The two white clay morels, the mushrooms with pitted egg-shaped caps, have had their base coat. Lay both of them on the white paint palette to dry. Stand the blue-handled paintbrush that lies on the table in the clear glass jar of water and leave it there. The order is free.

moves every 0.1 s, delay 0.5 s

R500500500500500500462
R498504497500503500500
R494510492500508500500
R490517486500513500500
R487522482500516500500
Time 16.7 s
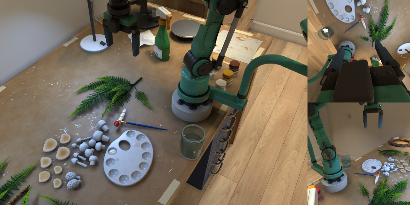C544 R479616418500600500415500553076

R485524480500518500500
R485524480500519500500
R485525480499519500500
R485525480499518500500
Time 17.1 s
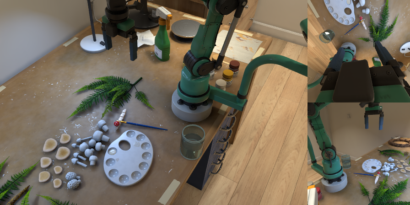C544 R477619416500600500420500560068

R484525480500519500500
R485524480500519500500
R485525480500519500500
R485525479500518500500
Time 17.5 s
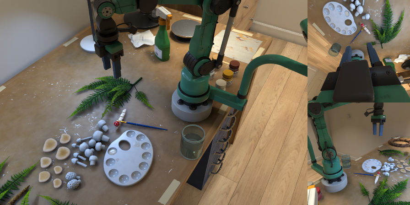C544 R471629408500600500438500579038

R485524480500518501500
R485524480500519501500
R485525480499519500500
R485525480499519500500
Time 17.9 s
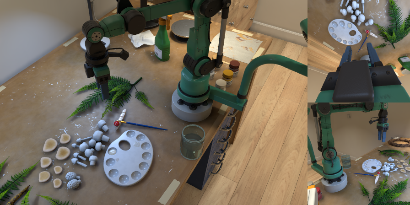C544 R465638400500600500459500591038

R485524480500518500500
R485524480500518500500
R485525480500519500500
R485525480500519500500
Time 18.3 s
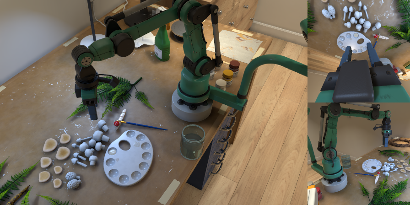C544 R458651390500600500489500599038

R485525480500519500500
R485524480500518500500
R484525479499519501500
R485524479499519501500
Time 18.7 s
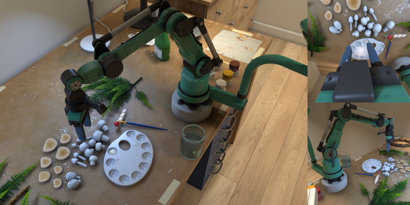C544 R451661382500600500517500599038

R487521483500516500500
R490517487500513500500
R494510492500508500500
R497504496
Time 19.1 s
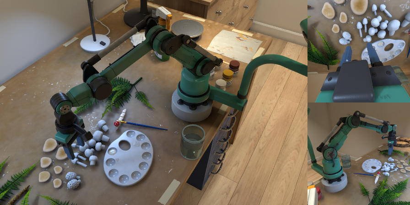C544 R445672373501600500543499590038

hold
hold
hold
R499508500500500500497
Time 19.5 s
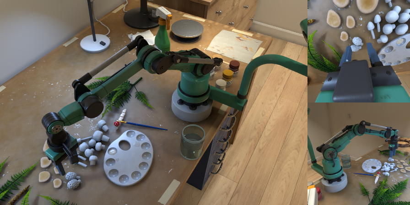C544 R440680366500600500562500578038

R499517501500500500497
R499519501
R500517500499500500497
R500513500
R500509500
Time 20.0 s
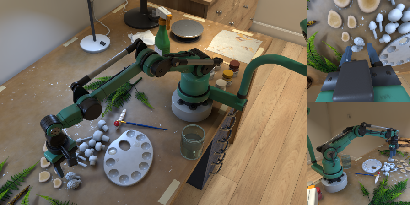C544 R439681366500600500563500578038

R500505500
R500502500501500500488
R500501500
hold
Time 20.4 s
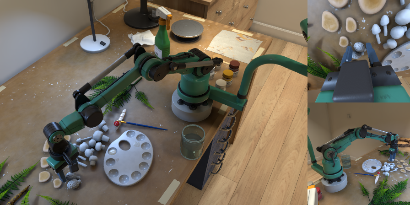C544 R439689366500600499563500578035

R501500499
R501500499500500500496
hold
hold
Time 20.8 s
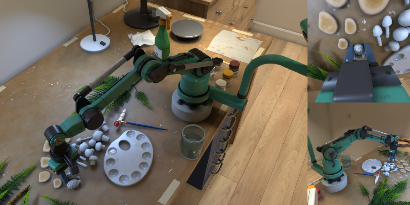C544 R439691366500600500563500578027

R500491500499497500500
R501481501499493500500
R508473504500489500500
R518471507500485500500
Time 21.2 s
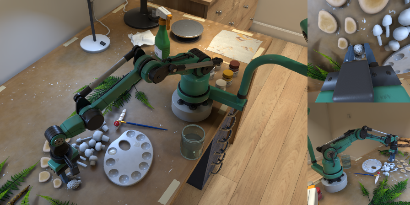C544 R439691366500600500563500578026

R532480512500483500500
R544492517500482500500
R549499520501483500500
R550500521501483500500
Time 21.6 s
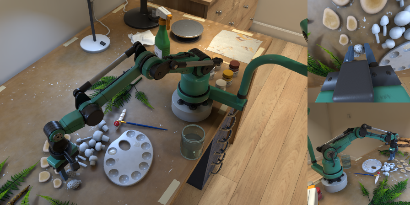C544 R440685366500600499558500582026

R550500520500483500500
R550501520500483499500
R549503520500483499500
R545506518500485499500
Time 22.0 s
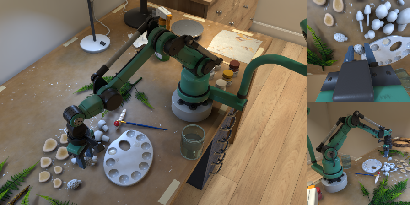C544 R454678372500600499536501593026

R530515511500490500500
R512523504
R503521501
R501514500
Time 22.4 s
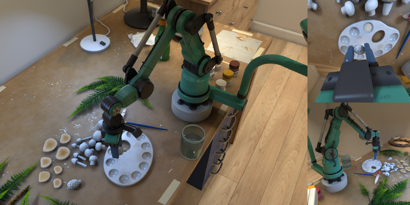C544 R476679380500600499512501599026

hold
hold
hold
R500500500500500500513
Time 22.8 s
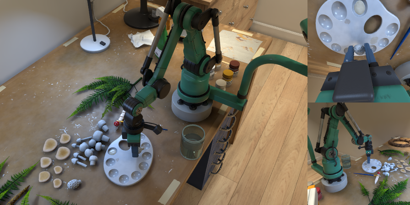C544 R486684384499600499500501600026

hold
hold
hold
hold
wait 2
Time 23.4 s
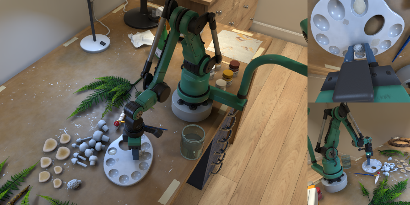C544 R486688384500600499500501600026

hold
R500492500501497500500
R498483499501494500500
R491477495500490500500
R482477490500486500503
R470486483500484500500
R460497477500485500500
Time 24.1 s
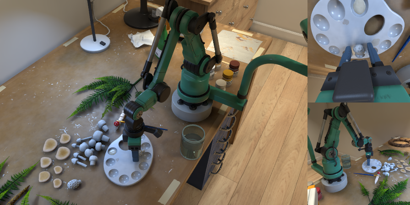C544 R486688384500600499500501600039

R457503475500485500500
R456504475500485500500
R456504475500485500500
R455504474500485501500
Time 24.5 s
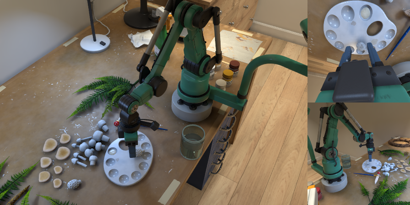C544 R482679382500600500486500599039

R457504475500485501500
R461504478500486501500
R471503483500490500500
R482502489500494500500
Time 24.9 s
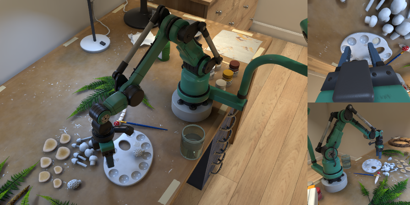C544 R465679372501600500464500593042

R491501494
hold
hold
hold
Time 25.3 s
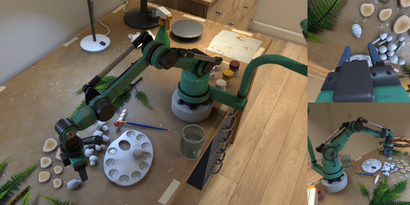C544 R447680362500600501445500583042

hold
R500509500499499501500
R500518500
R500520500
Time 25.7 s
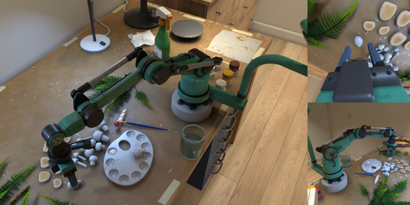C544 R442681359500600501440500580042

R500518500
R500513500
R500508500
R500505500
R500503500500500500479
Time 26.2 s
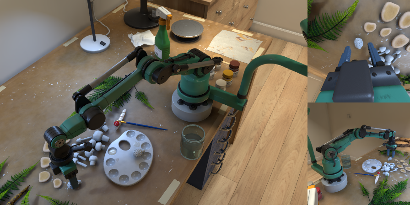C544 R442685359499600500439500580042

hold
R501500500
hold
hold
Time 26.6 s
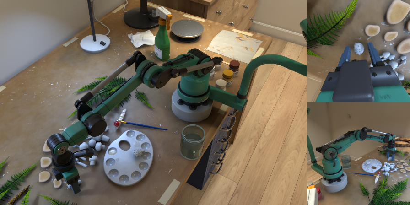C544 R442691359499600500440500580042

hold
hold
hold
R500491500500502500500
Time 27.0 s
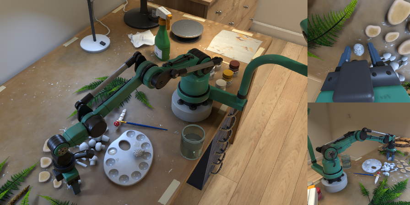C544 R442691359499600500440500580042

R502480501500505500500
R510471505500509500500
R520468510500513500500
R533479515500514500500
R543492520500513499500
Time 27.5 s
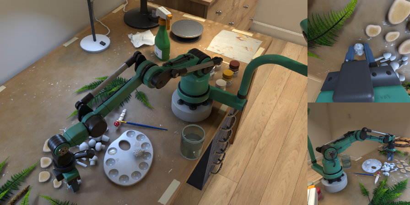C544 R442691359499600500440500580024

R548499523500512499500
R549501523500512499500
R547503522500512500500
R544507520500512500500
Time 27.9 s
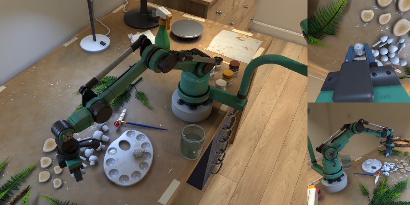C544 R447680361499600500450500587024

R528517513
R512525506500503499500
R503522501
R501514500
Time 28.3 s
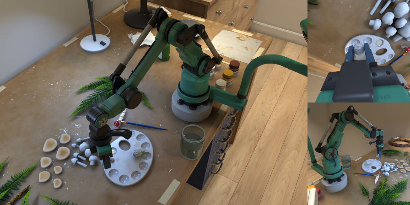C544 R466678370500600500467500594024

R500506500
R500502500
hold
hold
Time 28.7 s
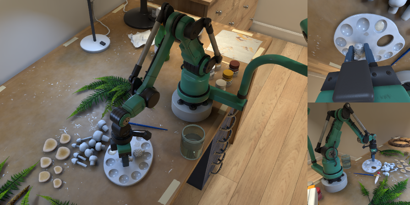C544 R478686376500600499478501598024

R500500500500500500513
hold
hold
hold
hold
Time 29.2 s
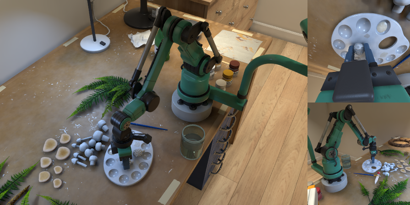C544 R479689376500600499478501598024

hold
R500492500501501500500
R500483502502504499500
R502476511503508499500
R505474522505512499483
R509485534505513499500
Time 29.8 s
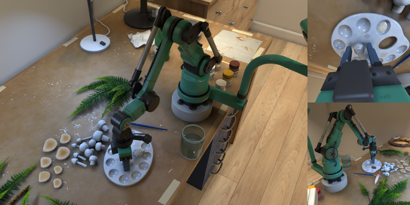C544 R479689376500600499478501598037

R511498544505512499500
R512504550505512498500
R512505549505512498500
R512505548505511499500
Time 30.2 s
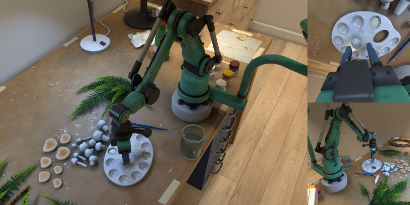C544 R479681379501600503486497599037

R511505544505510499500
R509503533504508499500
R505502520502505499500
R502501509
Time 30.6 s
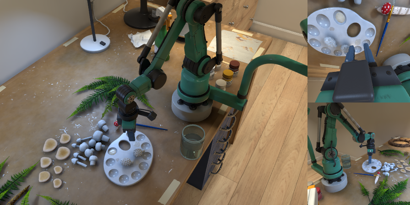C544 R484679398504599509504491599020

hold
hold
R500500500
hold
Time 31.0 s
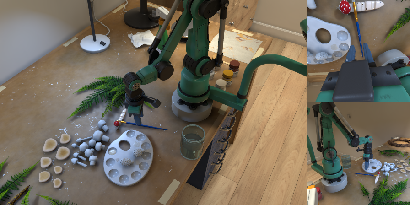C544 R488681414507599514517485597020

hold
R498510501500500500495
R497519502
R497521501500501501500
R499518500
R500513500
